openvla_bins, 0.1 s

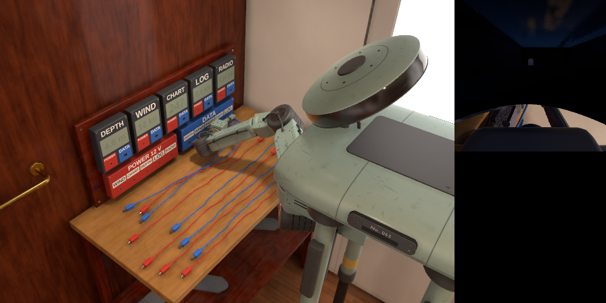R 19 -133 1793, 44 -46 77, 5 -85 -53, 14. Base. Camera 1832, 0 -80 -61

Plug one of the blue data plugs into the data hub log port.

127 127 129 128 128 128 0 128 128 128
